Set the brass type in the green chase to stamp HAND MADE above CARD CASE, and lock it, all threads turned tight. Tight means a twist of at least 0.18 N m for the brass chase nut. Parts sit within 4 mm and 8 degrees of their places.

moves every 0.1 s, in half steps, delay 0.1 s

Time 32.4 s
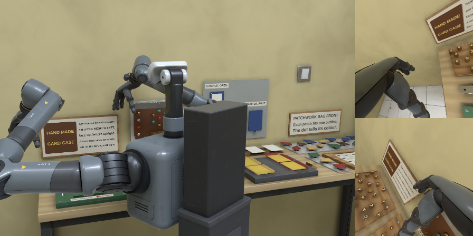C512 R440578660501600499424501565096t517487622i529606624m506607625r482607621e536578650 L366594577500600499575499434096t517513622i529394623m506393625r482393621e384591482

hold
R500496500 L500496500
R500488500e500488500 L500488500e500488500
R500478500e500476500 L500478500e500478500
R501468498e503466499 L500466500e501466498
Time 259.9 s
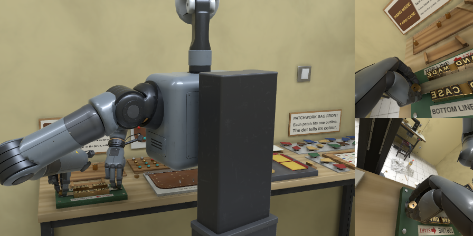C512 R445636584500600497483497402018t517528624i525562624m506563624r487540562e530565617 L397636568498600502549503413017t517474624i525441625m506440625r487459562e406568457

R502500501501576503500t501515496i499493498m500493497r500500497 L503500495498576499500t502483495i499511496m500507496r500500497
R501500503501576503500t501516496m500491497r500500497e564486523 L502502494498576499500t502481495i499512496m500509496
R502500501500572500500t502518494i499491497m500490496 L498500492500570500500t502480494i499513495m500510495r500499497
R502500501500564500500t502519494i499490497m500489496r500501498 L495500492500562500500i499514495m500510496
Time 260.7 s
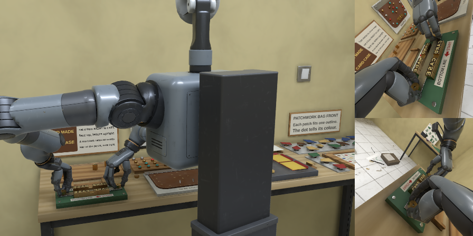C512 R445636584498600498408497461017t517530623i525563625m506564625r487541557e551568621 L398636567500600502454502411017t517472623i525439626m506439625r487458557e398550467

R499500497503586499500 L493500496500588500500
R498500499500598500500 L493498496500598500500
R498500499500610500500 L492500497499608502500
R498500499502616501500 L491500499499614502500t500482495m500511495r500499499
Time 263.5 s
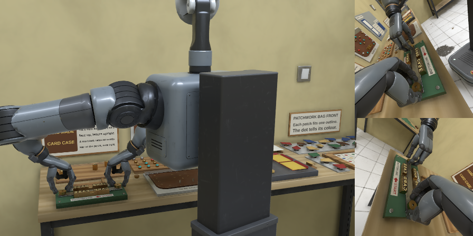C512 R445635583498600501400498493027t517525623i525568624m506568625r487540566e555579616 L397635567501600501427501431028t517475624i525431625m506431624r487460567e396552474

R499500504497416501500 L501504498503414499500
R499500504497430501500 L501502498503430499500
R498502503500440500500 L503502499503440499500
R498502503500444500500e473474504 L506502502502444501500e514512468
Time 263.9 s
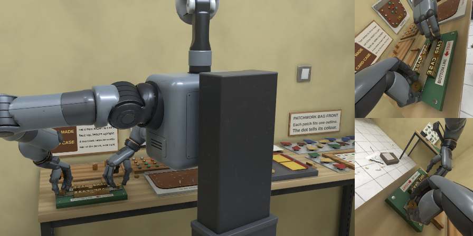C512 R445635584498600499418497442027t517525623i525568624m506568625r487540566e548562623 L397635567501600501475502403028t517475624i525431625m506431624r487460567e398545465

R499502502500442500500e457486496 L508504503502444501500e519550460
R500504500499434497500 L506506502502436501500e528580456
R498502499501426498500 L501506503502426501500
R498502496500424500500t500504500i500497500m500496500 L498504503502424501500t500496500i500505500m500504500
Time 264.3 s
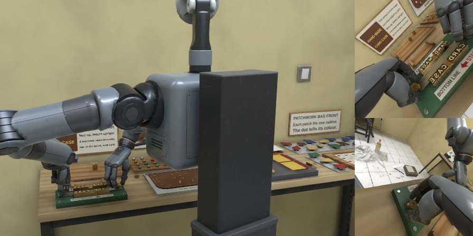C512 R445636585499600498454498411027t517525623i525568624m506568625r487540566e538562621 L398636567500600501521501402028t517475624i525431625m506431624r487460567e403559458

R498502496500426500500t500505500i500496500m500495500 L497500505502426501500t500495500i499506500m500505500
R499502497501436498500m500495500 L498500503502436501500t500495500i499506500m500505500
R501500498501458498500t500499500i500496500m500495500 L499498504502458501500t501500500i499506500m500505500
R500500500501480498500m500495500 L501500503500480500500i499506500m500505500
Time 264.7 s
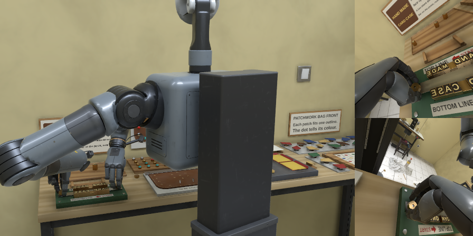C512 R445636584500600497498497400021t517526624i525564624m506563625r487540566e526564616 L397636568499600502562502421021t516475624i525438625m506437625r487460567e408574458

Ri500496501m500500499 L501500503499492502500i500501499m500505500
R500500500500498500500i500496500m500501499 Li500499499m500503500
Ri499495500 Lt501490498i500505499m500502499r500500499
Rt500507499i500497499m500496499 Lt501484496i499509498m500504497r500500497
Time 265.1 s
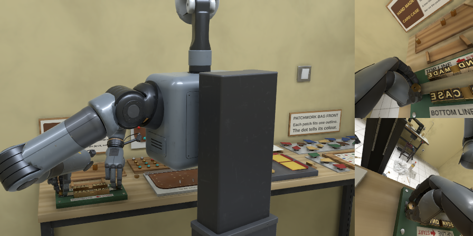C512 R445636584500600497501497400021t517525624i525561625m506563624r487540566e525564615 L397636568498600502564503424020t516475624i525439625m506440625r487460567e409575459

Rt501513497i500495498m500493498r500500497
R501500503500510500500t501512498i500496498m500495499 L500500500500510500500t502484496i499509497m500506497r500500497
R501500503500540500500t501513497i500495498m500495498r500500497e537494520 L501500498500542500500r500500497
R501500503500568500500t501514497i499493498m500493498r500500497 L502500497500568500500r500500497
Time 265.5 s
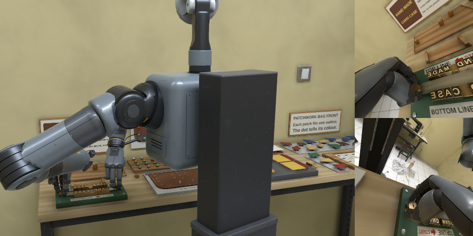C512 R445636584500600497488497401018t517527624i525561625m506562625r487540563e528564617 L397636568498600502554503416018t516474624i525440625m506440624r487460563e407572457

R502500504500578500500t501514496i499492497m500492497r500500497 L503500495498576499500t502483496i499510497r500500497
R502502504500578500500t502516495i499491497m500491496r500500497e563484524 L502500494498578499500t502481495i499511496m500508497r500500497
R502502504500576500500t502517495i499489497m500489496r500500497 L499500494500576500500t502480494i499513495m500510496
R503500502499570502500t502518494i499489496m500489495 L496500495500568500500i499514495r500499498
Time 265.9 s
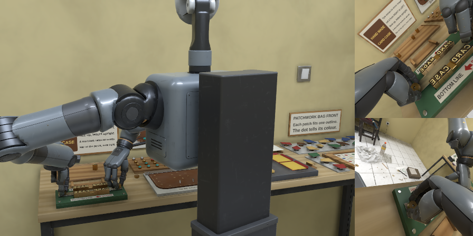C512 R445636584499600498436498423017t517529623i525562625m506562625r487540559e541560622 L398636567500600502500502400017t516472623i525439625m506439625r487460559e401554460

R503502502501564503500t502517495r500501498 L496500495500562500500
R502502501500560500500i499488496 L496500495497560501500r500499499
R501500498500564500500m500488495r500501499 L496500495497566501500e491516528
R501502498500576500500 L495500497497578501500t501482495r500499499
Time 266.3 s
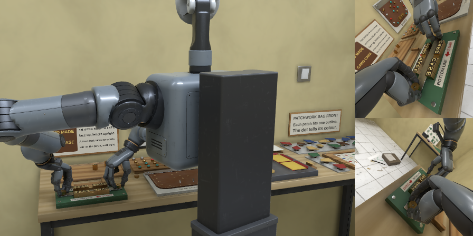C512 R445636584498600498409497460017t516529623i525562625m506563625r487542557e549564622 L397637567500600502455502411017t517472623i525439625m506439625r487459558e398550467

R501500498500586500500t503517495r500501499 L495500497500586500500
R501500498500598500500 L495498497500598500500
R499502497502610501500 L494498498497608501500
R499500497502616501500 L494500498497616501500
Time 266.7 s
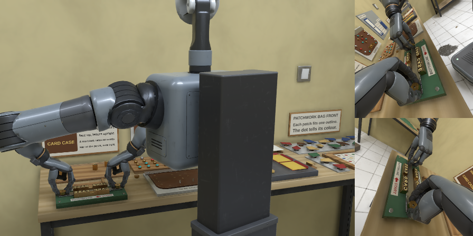C512 R444636584498600500404498528017t516529623i525562625m506562625r486542557e553586611 L397637567502600502408503461017t517472623i525439625m506439625r487458557e396561480

R499500497500616500500e441578421 L493500500499616502500
R498500499500616500500 L493498500499616502500
R498500499501616498500e415550411 L494498501498616503500e509504592
R497498501501602498500 L497498501498602503500
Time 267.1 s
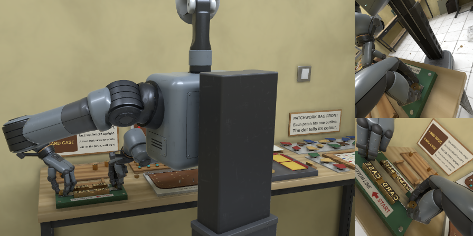C512 R444636584498600502458498591017t517528623i525562625m506562625r486542557e539600594 L397637567503600500410503543017t516472623i525439625m506439625r487458557e398565501

R499498502501582498500t502515496i499491497m500491496 L497498501499582502500t502484496i499513496m500509496r500499500e503482550
R500498500501554498500t501507499i500497499m500496499 L497498501499554502500t501493499i500505499m500504499
R500498500501530498500t500501500i500501500m500501500 L497498501499528502500t500499500i500499500m500499500r500501500
Rt500500499i500502500m500502500 L500498500499512502500t500501500i500498500m500499500r500501500
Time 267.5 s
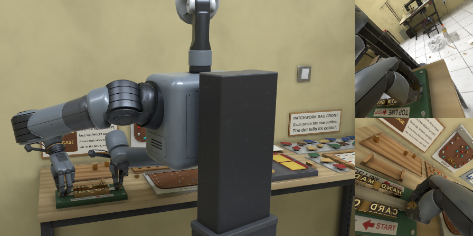C512 R444636584500600502499498600019t517527624i525562625m506562625r486542557e530602583 L397636567502600499436503577019t516473624i525438626m506438625r486457557e398563507

R500500500500504500500t500499500i500502500m500502500 Li500498500m500498500
Rt500499500i500503500m500502500 L498500499t500502500i500498500m500498500
Rt501497500i500504500m500504500 Lt500504499i500496499m500495499
Rm500503500 Li501494499m500494499r500501505
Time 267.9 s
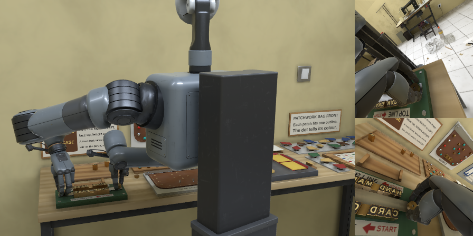C512 R444636584500600502501498600025t517525624i525566625m506566625r486542557e529603583 L397636567502600498437502578025t516476624i525435625m506434625r487458557e398563508

Rt500499500i500503500m500503500r500499502 Lt501501500m500496500
R498500499500498500500t500501500i500502500r500499505 L502500501500498500500t501498500i500498500m500499500r500501505
R499498497500472500500t500502500r500499505 L502498501500474500500r500501505
R502496497500440500500r500499506e543488554 L501496503500440500500r500500505e494494477
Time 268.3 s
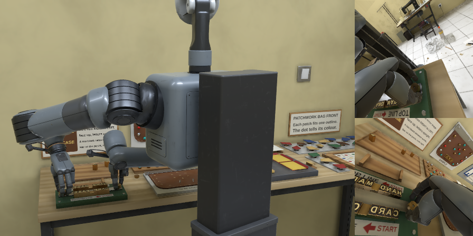C512 R443636584499600502493498600028t517524624i525568625m506568625r487541561e531602585 L397636567502600498432502573029t517476623i526431625m506431624r487460563e398563507

R505496496503412499500r500499505 L499494502501412498500r500500503
R505494496500394500500r500499504 L498492499501394498500
R504494498500386500500e583448590 L499494497501386498500e489484411
R506494499500386500500 L501494498501384498500
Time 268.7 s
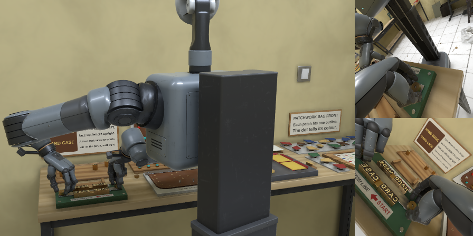C512 R444635583498600502428497570027t517525624i525569625m506569625r487540566e546595602 L397635567502600500400502509028t517475623i526431625m506431624r487460566e396561494

R504496501500386500500e562422576 L501496498501384498500
R504498501500384500500 L501498498503384499500
R503500502497392501500 L503500499503394499500
R502500504497404501500 L501500498503404499500e509444432
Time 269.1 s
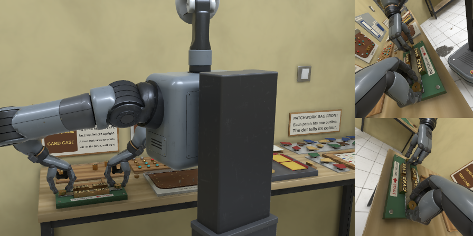C512 R445635583498600500400498494027t517525624i525569625m506569625r487540566e554577617 L397635567501600501426502432028t517475623i526431625m506431624r487460566e396553474

R499500504497414501500 L501502498502414501500
R498500506498428499500 L500502500503426499500
R498500506500440500500 L504504501503438499500
R499502502500444500500e473470504 L504502501503444499500e513516465
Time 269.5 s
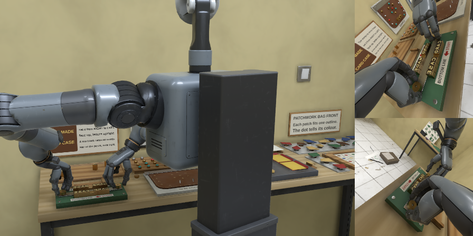C512 R445635584498600499418498443027t517525624i525569625m506569625r487540566e546559623 L397636567500600501474501404028t517475623i526431625m506431624r487460566e398545466

R500502500500442500500 L508502503503444499500e521554457
R498502499500434500500e458522484 L506504502500436500500e528584454
R498502499499424497500 L501506503502426501500
R498504499499422497500t500504500i500495500m500495500 L498506503502422501500t500497500i500505500m500504500
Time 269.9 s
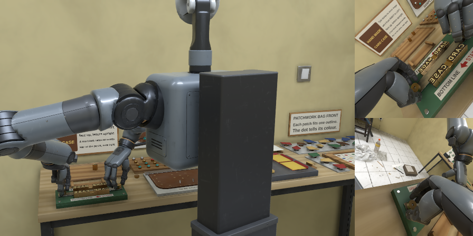C512 R445636584499600498454498411027t517525624i525569625m506569625r487540566e537562621 L398636567500600502520502402028t517475623i526431625m506431624r487460566e403560458

R497502498500426500500t500505500i499494500m500494500 L496502502502424501500t500496500m500505500
R499502497500436500500i499494500m500494500 L496500502502434501500i499506500m500505500
R499498497500458500500t500499500i499494500m500494500 L501498503502456501500t500501500i499506500m500505500
R500500500501480498500i499493500m500499500 L501500506500480500500i499506500m500505500
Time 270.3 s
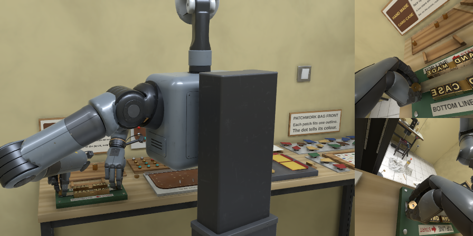C512 R445636584500600497497497400020t518526624i525562625m506562625r487540566e526564616 L397636568498600502562503421021t516475624i525437625m506437624r487460566e409575458

Rt499504499i500498499m500498499 Li500501500m500505500
R502500501500498500500t500513497i500496498m500496498r500500499 L502500501499498502500t501496500i500502499m500500499
Rt501518496i499493497m500493497r500500497 Lt502487497i500505498m500502498r500500499
Lt502482496i499508498m500505498r500500497
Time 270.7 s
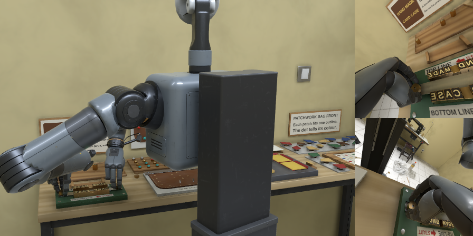C512 R445636584500600497501497400018t517527624i525561625m506562625r487540565e525564615 L397636568498600502564503424019t516475624i525440625m506439624r487460566e409576458

R500500500m500493497r500500497 L500500500t502484496m500505498
R500500500500510500500m500492497r500500497 L500500500500510500500t502483495i499509497m500506497r500500497
R501500503500540500500r500500497 L501500498500540500500t502482495m500507497r500500497
R501500503500568500500 L502500497498568499500i499510496r500500497
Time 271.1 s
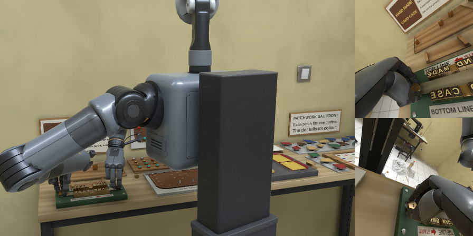C512 R445636584500600497488497401017t517528624i525561625m506562625r487540561e529564617 L397636568498600502554503416017t516473623i525440625m506439624r487460562e408573457

R501500503502578501500t502516495i499492497r500500497e570488529 L503500495498578499500t502481495m500507497r500500497
R502502504502578501500t502518495i499490497m500491496 L501500496500578500500i499511496m500508497r500500497
R502502504500574500500t502519494i499489496m500489495r500501498 L499500494500574500500
R503500502499568502500t502519494i499488496 L496500495498568499500r500499498
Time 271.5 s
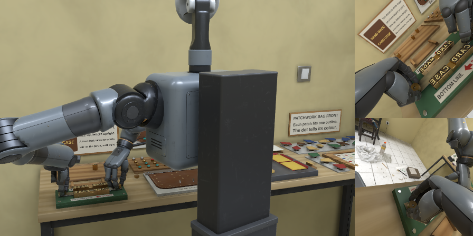C512 R445636584499600498437498423017t517529624i525562625m506562625r487540558e542562622 L398636567499600503500503400017t516472623i525439625m506439624r487460558e401555460

R503500502499564502500r500501499 L496500495498562499500
R502500501500562500500r500501499 L496500495499560502500
R501502498500566500500r500501499 L496500495499566502500t501483495i499513496m500509496r500499499
R501502498500576500500 L495500497498578499500e493542536
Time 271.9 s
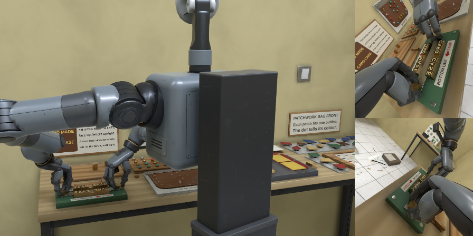C512 R445636584498600498408498460017t517529623i525562625m506563625r487542557e550566622 L397637567500600503455502411017t517471623i525438625m506438624r487458557e398550467

R501500498500586500500 L495500497498588499500
R501500498502598501500 L495500497498598499500
R499500497502610501500 L494500498497608501500
R499500497500616500500e465592425 L494500498499614502500
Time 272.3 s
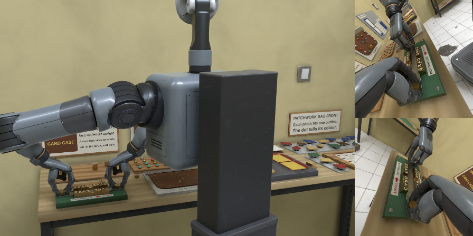C512 R444636584498600500404498528017t516529623i525562625m506563625r487542557e553587611 L397637567502600502408503461017t517471623i525438625m506438624r487458557e397561480

R498500499500618500500 L494500498499618502500
R498500499500618500500t504518495r500501500e423562417 L496500499499618502500e504512603
R497498501501616498500 L497498501498614503500
R497498501501600498500 L497498501498600503500
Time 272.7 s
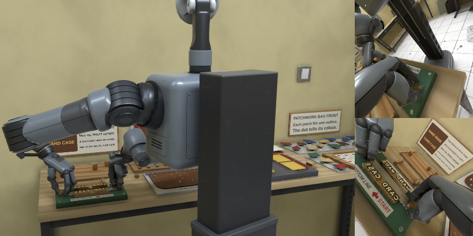C512 R444636584498600501459498591017t518528624i525561625m506562625r486543557e539600593 L397637567503600500410502543017t517472623i525438625m506438624r487458557e398565500

R499498502501580498500t502517495i499490497m500491496 L498498499496580502500t500486496i499511496m500508497r500499500e505484551
R500498500503554499500t501507499i500496499m500496499 L498498499497554501500t500494499i500505499m500504499e500472533
R500498500503530499500t500501500i500501500m500501500 L498498499499530502500t501500500i500499500m500499500r500501500
R500498500501512498500t500499500i500502500m500502500 L500498500499512502500t501500500i500498500m500499500r500501500
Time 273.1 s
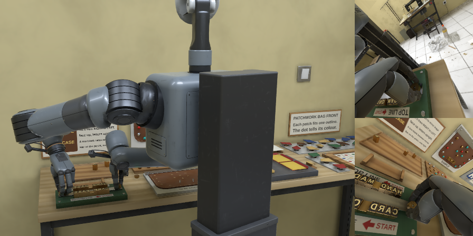C512 R444636584499600503500497600019t517527624i525562625m506563625r486543557e530603583 L397637567502600499436503577019t516473624i525438625m506438625r486457557e398562508

R498500499i500502500m500502500 Lt501501500i500498500m500498500
Rt500499500i500502500m500502500 Lt500501500i500498500m500498500
R500500500500500500500t500497500i500505500m500505500 Lt500503500i500496500m500496500
Rt500496499i501505499m500505499r500498504
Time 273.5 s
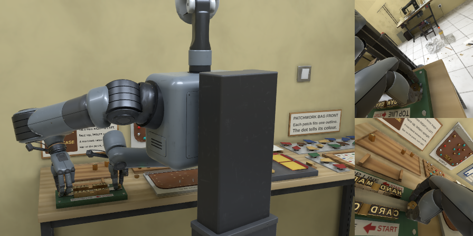C512 R443636584500600503501497600024t517525624i525565625m506566625r486543557e529603582 L397636567502600498437503578024t517475624i525435625m506435625r487458557e398562508

Rt500499499m500503499r500497506 Li500496500m500497500r500500502
R500500500500498500500t500501500r500498507 L500500500500498500500t500499500r500501505
R501498498500474500500t500502500r500500506 L500498500500474500500r500500506e495492492
R502496497500440500500r500500504 L499496502500440500500i500500499r500501506
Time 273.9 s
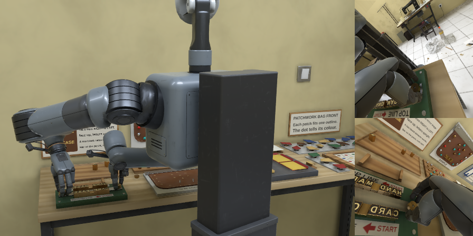C512 R443636584500600503494497600028t517524624i526569624m506569624r487540564e531603584 L397636567502600498431503573028t517476624i525431625m506432625r487459561e398561507

R505494496500412500500e567478580 L499494502503412499500r500501505
R505494496500394500500 L502494501503396499500
R504494498500386500500e583448590 L501494498501388498500r500500502
R504494498500386500500 L499494497501386498500
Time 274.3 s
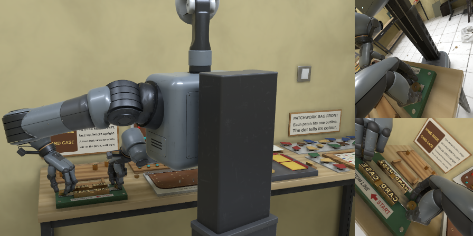C512 R444635584499600502428498570028t517525623i526569624m506569624r487540566e546596601 L397635567502600500400502508027t517475624i525432624m506432625r487460566e395560494

R504496501500386500500e561424578 L499496497501384498500e496464400
R503498502499386502500 L502498497501384498500
R502498504499394502500 L504500498503394499500
R501498503497404501500 L503502499503404499500
